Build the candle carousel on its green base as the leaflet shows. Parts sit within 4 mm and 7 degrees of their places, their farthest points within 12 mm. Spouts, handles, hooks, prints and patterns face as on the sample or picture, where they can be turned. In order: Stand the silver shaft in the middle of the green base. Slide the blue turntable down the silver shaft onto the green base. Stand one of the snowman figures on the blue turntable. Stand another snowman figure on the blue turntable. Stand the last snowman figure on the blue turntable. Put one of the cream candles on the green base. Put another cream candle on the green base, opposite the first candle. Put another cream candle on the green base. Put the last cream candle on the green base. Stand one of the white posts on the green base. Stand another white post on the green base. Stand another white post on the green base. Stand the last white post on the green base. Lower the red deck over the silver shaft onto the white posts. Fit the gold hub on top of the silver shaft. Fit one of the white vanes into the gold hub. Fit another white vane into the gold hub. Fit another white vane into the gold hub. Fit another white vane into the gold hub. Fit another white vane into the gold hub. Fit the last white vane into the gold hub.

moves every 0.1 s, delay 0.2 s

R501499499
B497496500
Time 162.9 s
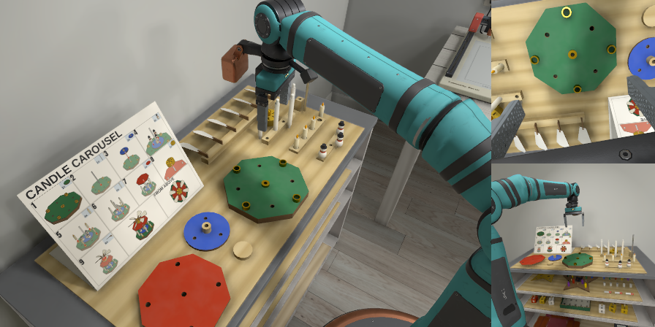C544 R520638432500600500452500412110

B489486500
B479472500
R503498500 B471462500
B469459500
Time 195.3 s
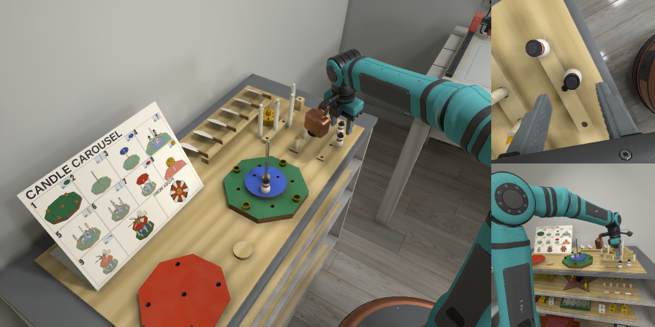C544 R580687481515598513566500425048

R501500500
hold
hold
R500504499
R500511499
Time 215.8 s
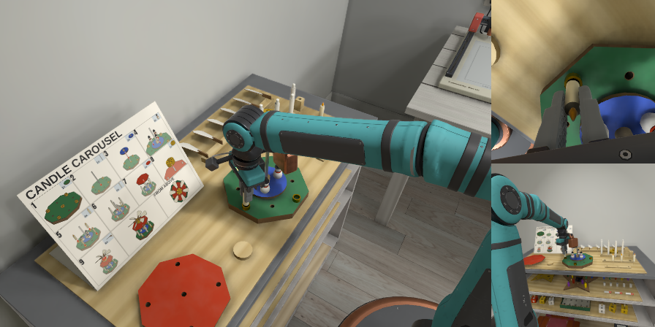C544 R504691413500600500456500590014

R501506500
R501507500
R501507499
R501507499
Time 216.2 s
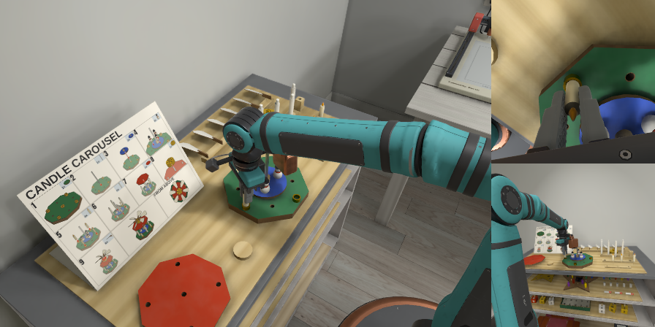C544 R504693414500600500456500590014

R500505499
hold
hold
hold
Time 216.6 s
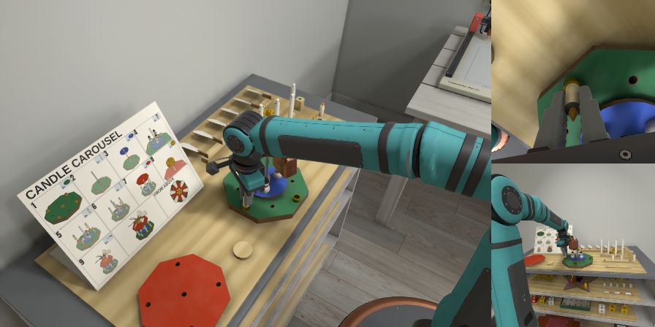C544 R504695414500600500456500590014

R501499500500500501524
hold
hold
R501499499
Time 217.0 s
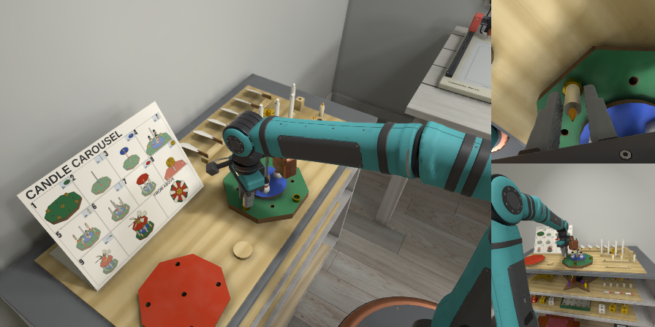C544 R504695414500600500456500590035

hold
R501494499
R501485499
R501468500
R501449500
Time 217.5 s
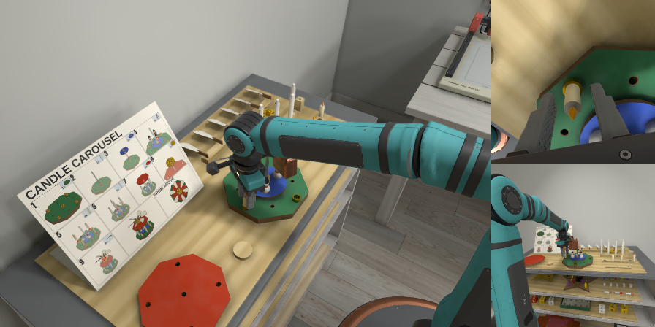C544 R504695414500600500456500590038

R503433504
R507422509500499500500
R515421521500498500500
R524427534500497500500
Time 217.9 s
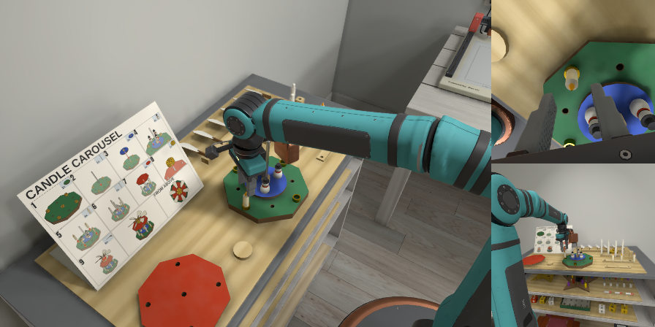C544 R505679414500600500456500590038

R533442549500496500500
R540462561500495500500
R545483569500494499500
R548500573500493499500
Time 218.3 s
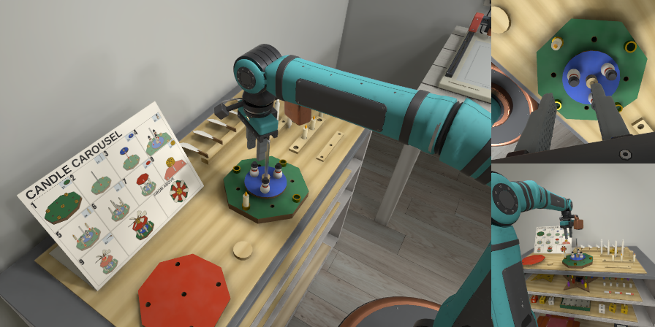C544 R512658425499600500453500588038

R548514574501493499500
R547524573501493500500
R546531572501493500500
R545536570501493500500
